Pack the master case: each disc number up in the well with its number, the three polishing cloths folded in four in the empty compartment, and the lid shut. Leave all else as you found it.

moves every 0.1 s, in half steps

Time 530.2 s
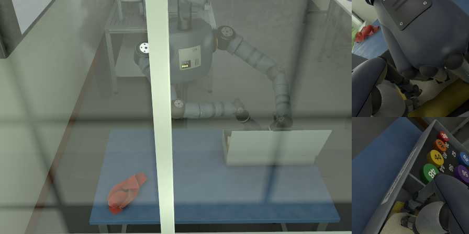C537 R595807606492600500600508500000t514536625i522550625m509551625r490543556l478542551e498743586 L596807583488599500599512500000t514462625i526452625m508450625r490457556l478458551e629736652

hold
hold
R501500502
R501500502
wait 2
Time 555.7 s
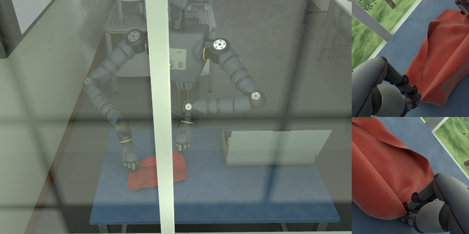C537 R445815560499600502536503407000t514540625i526547625m504550625r490540561l479540555e388744642 L502796570500600500533500594000t512460624i523455624m507450626r490457556l478458551e590732584

Rr500500497l500500498
Rl500500498
Ri495487494r500501497l500501498
Rl500501498
hold
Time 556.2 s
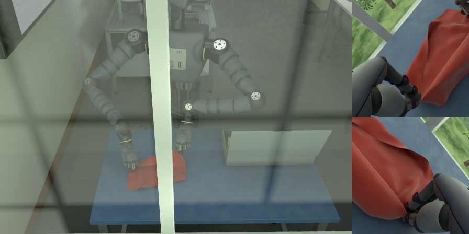C537 R445815560499600502536503407000t513541625i521549625m503550625r490540558l479540553e388744642 L502796570500600500533500594000t512460624i523455624m507450626r490457556l478458551e590732584

Ri499485493r500501499l500501499
Rl500501499
hold
Rr499501499
R498502501
R498500501r500501499 L500498500
R498496501 L499496498
R500492500500502500500e495492497 L501494498500498500500
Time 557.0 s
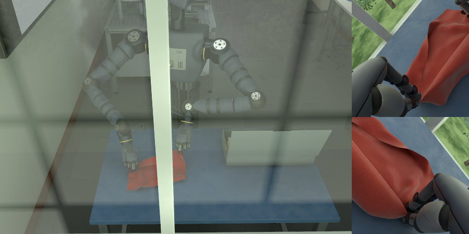C537 R445815560499600503536503407000t512540625i520549625m503550625r490542556l478542551e388744642 L502795570500600500533500594000t512460624i523455624m507450626r490457556l478458551e590732584

R499484498 L501490498
R499478496498502501500 L501486498500498500500
R500472494498504499500 L502480493e501484496
R500468494499506498500 L503472489500498500500e500478494
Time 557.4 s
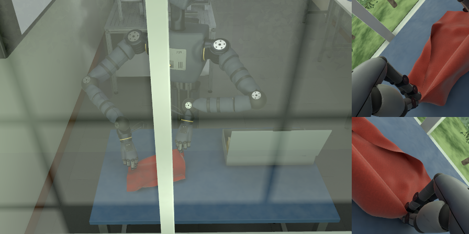C537 R445810559499600502534502406000t512540625i520549625m503550625r490543556l478542551e387742641 L502792569500600500531500595000t512460624i523455624m507450626r490457556l478458551e590730583

R499458490500506500500 L504464484500496500500
R500452485498508501500 L503458482500496500500
R500446485498508501500 L502450479
R500444485500508500500 L503446476500496500500
